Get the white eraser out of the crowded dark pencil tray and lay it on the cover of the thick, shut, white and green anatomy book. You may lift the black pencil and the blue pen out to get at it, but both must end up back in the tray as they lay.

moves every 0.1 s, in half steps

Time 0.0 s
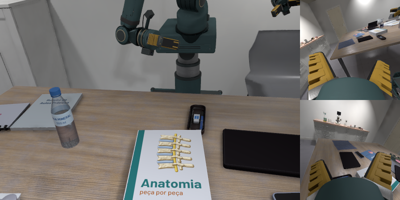C530 R515558454582507443449462423087e509477483 L675561580480507402413544522087e643492659

hold
R505510497501500502500
R515526490504498502476
R526548482512496506500
R537566477522492514500
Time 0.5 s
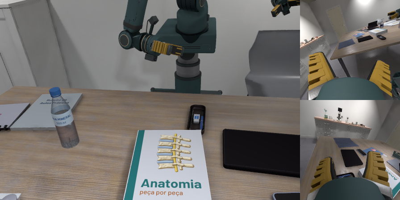C530 R519566451582514445452465419065e509480481 L675561580480507402413544522087e643492659

R542576473528490520500
R541580474528488520500
R538582474529488521500
R537584477531488520500
R536584478531490520500
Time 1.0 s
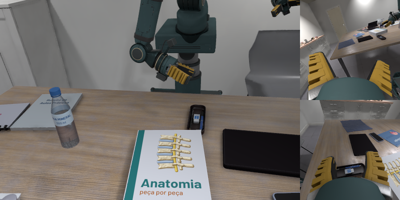C530 R530588444583542463467482407064e516487472 L675561580480507402413544522087e642492659

R532586480529490521500
R528588481529488521500
R523590484528490520500
R518580490520494515500
R509558496510496508500
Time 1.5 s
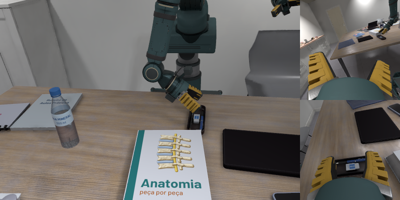C530 R536611440577561482477500403064e523500463 L675561580480507402413544522087e642492659

R502536499
hold
hold
hold
R500502500
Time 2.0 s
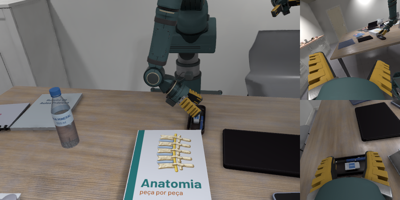C530 R536614440577561482477500403064e523504462 L675561580480507402413544522087e643492659

R500516500
R500528500
R500536500
R500536500
R500530500
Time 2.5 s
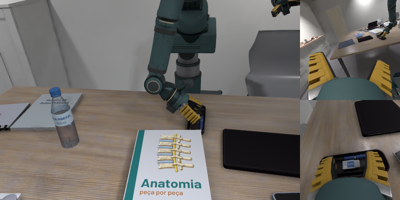C530 R536622440577561482477500403064e522511460 L675561580479507402413544522087e643492659

R498520501
R497510499
hold
R500500500
R500500500500500500475
hold
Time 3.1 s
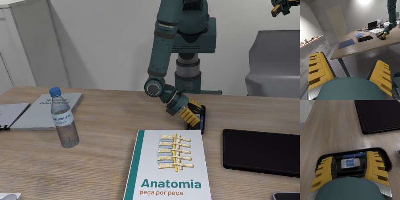C530 R536624440577561482477500403064e521514459 L675561580479507402413544522087e643492659

hold
hold
hold
hold
R500496500
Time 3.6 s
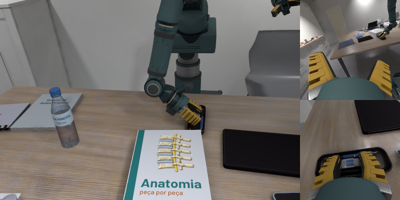C530 R536624440577561482477500403044e521514459 L675561580479507402413544522087e643492659

R500482500500500500496
R500466500
R500456500
R501456502
R503472501
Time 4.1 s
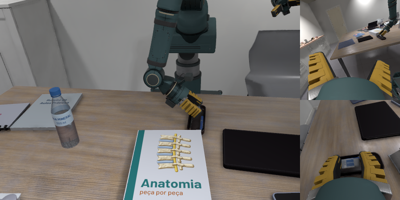C530 R536615440577561482477500403043e522506461 L675561580479507402413544522087e643492659

R502490499
hold
hold
hold
hold
R496484491500502500500
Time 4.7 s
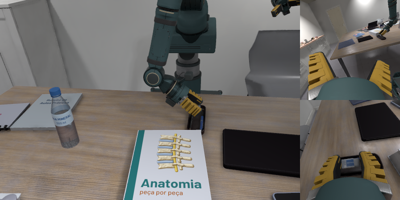C530 R536614440577561482477500403043e523504462 L675561580479507402413544522087e643492659

R489468476500504500500
R476458451500512500500
R464458427500522500500
R457468413500528500500
R455478407500532500500
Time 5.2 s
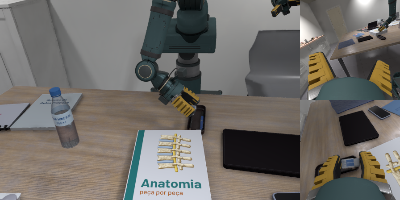C530 R528604422573561469461501408043e522499464 L675561580479507402413544522087e643492659

R452484402500534500500
R451490400498534501500
R453498401498534501500
R455504403500532500500
R454514405500532500500
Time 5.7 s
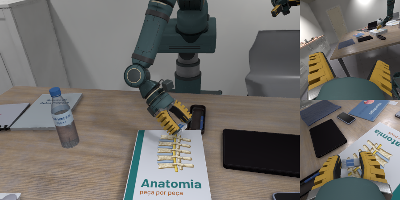C530 R515603395560561449435501424043e520506462 L675561580479507402413544522087e643492659

R456522411498530501500
R467532431498522501500
R478536454498512501500
R487534477
R495524493
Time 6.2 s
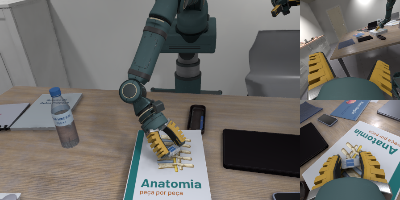C530 R508611381553561441426500433043e518521459 L675561580479507402413544522087e643492659

R499512498
hold
hold
hold
R501502502500500500521
hold
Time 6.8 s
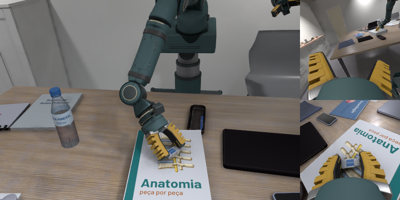C530 R508612381553561441426500433043e517522459 L675561580479507402413544522087e643492659

R500500500
hold
hold
hold
R500492500500500500523
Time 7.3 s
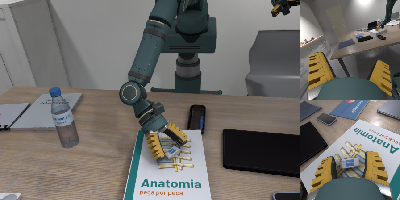C530 R508612381553561441425500433070e517522459 L675561580479507402413544522087e643492659

R501478502
R502458511499500498500
R505436521
R507426534498500497500
R512428545
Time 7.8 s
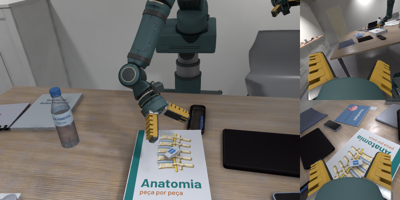C530 R509597387553560440425500434087e519509462 L675561580480507402413544522087e643492659

R511442544499500498500
R508462533
R505480521
hold
hold
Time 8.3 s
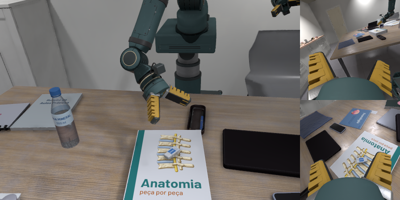C530 R511589394553559440425500434087e520496466 L675561580479507402413544522087e643492659

hold
R500500500
hold
hold
hold
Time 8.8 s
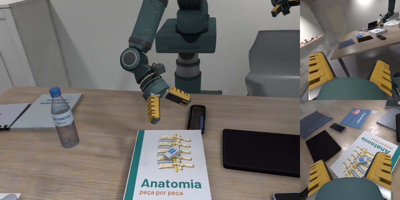C530 R511589394554559440425500434087e520497466 L675561580479507402413544522087e643492659

hold
hold
hold
hold
hold
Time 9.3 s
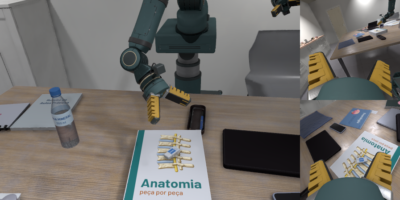C530 R511589394554559440425500434087e520497466 L675561580479507402413544522087e643492659

done
